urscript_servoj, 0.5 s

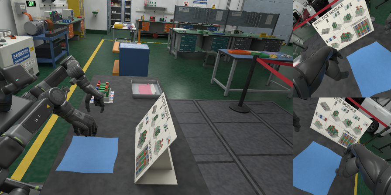R joints 138 41 -83 113 90 -87 77, 501 -96 988, -2 18 -98, 100 1 -2, 33, tips 15 14 124, 15 80 125, 6 43 74, -10 40 66, -21 39 59. L joints 152 43 -99 113 96 -77 76, 500 107 988, -2 -17 -98, -100 0 2, 32, tips 15 -14 124, 15 -80 125, 6 -43 74, -10 -40 66, -22 -39 59. Torso joints 102. Base. Camera 699 -784 1513, 7 90 -44, 100 -4 8
servoj([2.4143, 0.7215, -1.4511, 1.9680, 1.5702, -1.5126, 1.3426]) # right
rq_move(167) # right
set_thumb([0.015, 0.014, 0.124]) # right
set_index([0.015, 0.080, 0.125]) # right
set_middle([0.006, 0.043, 0.074]) # right
set_ring([-0.010, 0.040, 0.066]) # right
set_little([-0.021, 0.039, 0.059]) # right
servoj([2.6490, 0.7438, -1.7337, 1.9775, 1.6803, -1.3377, 1.3212]) # left
rq_move(169) # left
set_thumb([0.015, -0.014, 0.124]) # left
set_index([0.015, -0.080, 0.125]) # left
set_middle([0.006, -0.043, 0.074]) # left
set_ring([-0.010, -0.040, 0.066]) # left
set_little([-0.022, -0.039, 0.059]) # left
set_torso([0.102])
set_base([0.000, 0.000, 0.0000])

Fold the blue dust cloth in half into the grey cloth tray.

servoj([2.3661, 0.7588, -1.4727, 2.0438, 1.5140, -1.4820, 1.3863]) # right
rq_move(183) # right
set_thumb([0.016, 0.020, 0.124]) # right
set_index([0.016, 0.075, 0.125]) # right
set_middle([0.006, 0.043, 0.073]) # right
set_little([-0.021, 0.039, 0.058]) # right
servoj([2.6026, 0.7522, -1.7542, 2.0406, 1.6140, -1.2958, 1.3732]) # left
rq_move(173) # left
set_thumb([0.015, -0.015, 0.124]) # left
set_index([0.015, -0.079, 0.125]) # left
set_little([-0.021, -0.039, 0.059]) # left
set_base([0.000, 0.000, 0.0001])
